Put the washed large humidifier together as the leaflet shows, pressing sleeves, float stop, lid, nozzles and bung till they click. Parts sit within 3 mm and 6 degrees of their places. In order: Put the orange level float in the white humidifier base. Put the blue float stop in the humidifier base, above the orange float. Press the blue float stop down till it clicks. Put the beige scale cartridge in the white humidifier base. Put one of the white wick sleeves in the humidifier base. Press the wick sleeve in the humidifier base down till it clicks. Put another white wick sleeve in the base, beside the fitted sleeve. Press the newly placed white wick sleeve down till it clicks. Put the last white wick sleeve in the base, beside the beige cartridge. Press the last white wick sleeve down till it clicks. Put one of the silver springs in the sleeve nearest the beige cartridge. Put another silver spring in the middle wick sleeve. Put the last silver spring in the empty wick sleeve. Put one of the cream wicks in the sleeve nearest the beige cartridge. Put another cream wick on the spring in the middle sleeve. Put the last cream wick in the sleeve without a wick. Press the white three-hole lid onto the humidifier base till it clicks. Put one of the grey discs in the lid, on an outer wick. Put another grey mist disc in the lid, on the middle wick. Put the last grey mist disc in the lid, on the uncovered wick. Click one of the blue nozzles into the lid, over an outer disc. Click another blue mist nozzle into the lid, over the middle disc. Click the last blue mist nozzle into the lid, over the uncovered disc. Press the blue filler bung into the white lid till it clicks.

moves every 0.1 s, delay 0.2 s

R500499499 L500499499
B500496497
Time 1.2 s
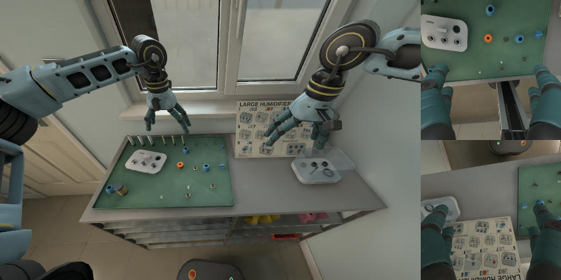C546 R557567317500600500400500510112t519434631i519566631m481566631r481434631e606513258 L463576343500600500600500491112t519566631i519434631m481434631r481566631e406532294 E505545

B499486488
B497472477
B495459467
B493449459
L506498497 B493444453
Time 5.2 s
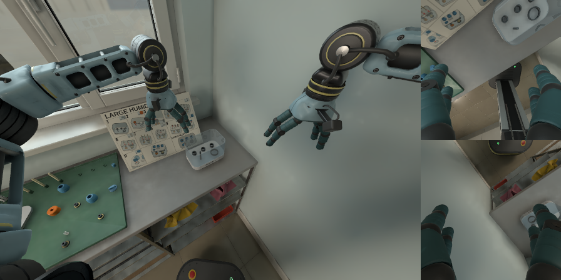C546 R557567317500600500400500510112t519434631i519566631m481566631r481434631e606513258 L463576343500600500600500491112t519566631i519434631m481434631r481566631e405532293 E505545

hold
hold
L500500499
hold
hold
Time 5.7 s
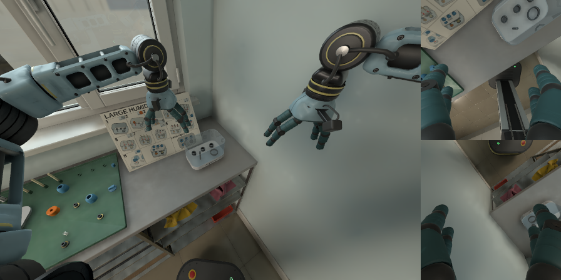C546 R557567317500600500400500510112t519434631i519566631m481566631r481434631e606513258 L463576343500600500600500491112t519566631i519434631m481434631r481566631e406532294 E505545

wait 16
E503500
E520503
E549507
E585511
E614515
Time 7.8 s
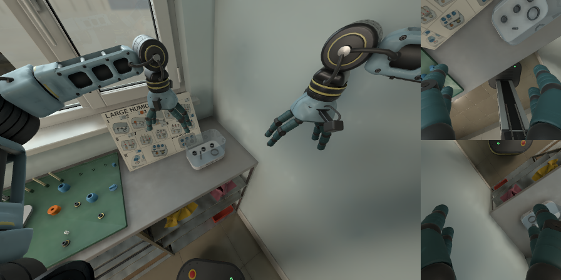C546 R559567316500600500401500511112t519434631i519566631m481566631r481434631e607513256 L465576344500600500599500489112t519566631i519434631m481434631r481566631e407532295 E506546

E631517
E630518
E614515
E582511
hold
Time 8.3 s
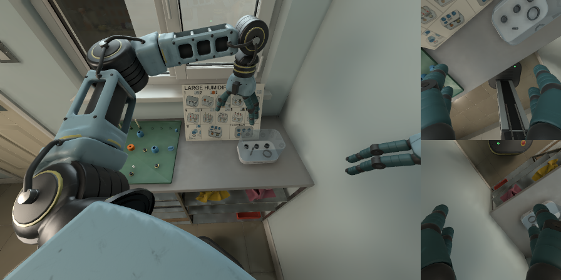C550 R596565273500600500421500562112t519434631i519566631m481566631r481434631e606512197 L530575346500600500579500439112t519566631i519434631m481434631r481566631e455531334 E538550

hold
hold
hold
hold
hold
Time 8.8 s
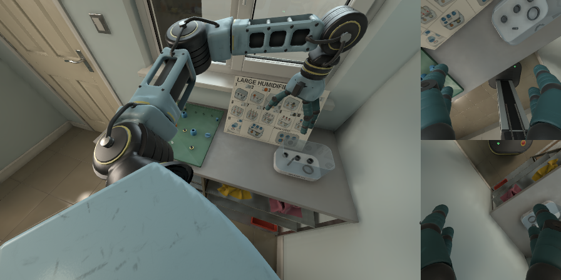C552 R604565245500600500442500581112t519434631i519566631m481566631r481434631e593511169 L562574333500600500559500419112t519566631i519434631m481434631r481566631e487530343 E554552

hold
L490502503500491500500t500489500i500511500m500511500r500489500
L480506507500481500500t500488500i500512500m500512500r500488500
L470509512500471500500t500489500i500511500m500511500r500489500
L463511514499465500500t500489500i500511500m500511500r500489500
L458513518499459501500t500493500i500507500m500507500r500493500
L455515520499454501500t500493500i500512501m500512501r500488501
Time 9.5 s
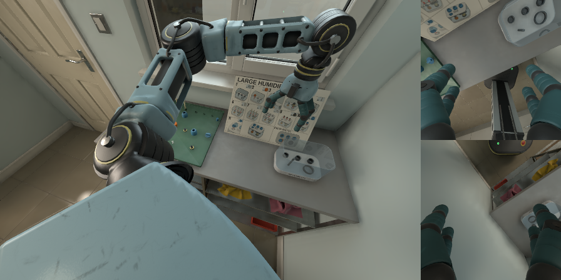C552 R604565245499600500442500581112t519434631i519566631m481566631r481434631e592511169 L557575335500600500571500430093t519554631i519445631m481445631r481555631e482531345 E554552

L453516522499451501500t500497500i500503500m500503500r500497500
L452517523499451501500i500503499m500503499r500497499
L452517525499450501500t500488500i500516499m500516499r500484499
L452517526499450501500t500499499i500501499m500501499r500499499
L452516527499450500500t500502500
